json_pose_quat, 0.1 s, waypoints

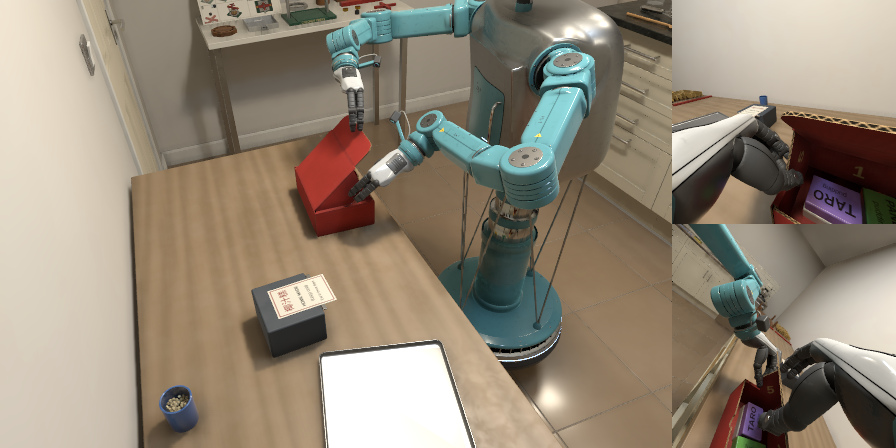R 503 87 203, 4 39 -92, 10 92 39, 63, tips 15 8 125, 21 86 125, 4 86 125. L 529 227 103, 59 -30 -75, -57 -81 -13, 12, tips 18 -28 126, 22 -59 126, 4 -53 124. Base. Camera 683 1171 769, -8 -78 -62, -99 15 -6
{"right": {"position": [0.503, 0.087, 0.203], "rotation": [0.011, 0.051, 0.979, 0.198], "gripper": 0.063, "thumb": [0.015, 0.008, 0.125], "index": [0.021, 0.086, 0.125], "middle": [0.004, 0.086, 0.125]}, "left": {"position": [0.529, 0.227, 0.103], "rotation": [0.049, 0.884, -0.303, 0.351], "gripper": 0.012, "thumb": [0.018, -0.028, 0.126], "index": [0.022, -0.059, 0.126], "middle": [0.004, -0.053, 0.124]}, "base": [0.000, 0.000, 0.000]}

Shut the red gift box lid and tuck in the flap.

{"right": {"position": [0.502, 0.088, 0.204]}, "left": {"position": [0.519, 0.224, 0.113], "rotation": [0.049, 0.884, -0.304, 0.351], "gripper": 0.023, "thumb": [0.015, -0.025, 0.124], "index": [0.022, -0.066, 0.125], "middle": [0.004, -0.065, 0.125]}}
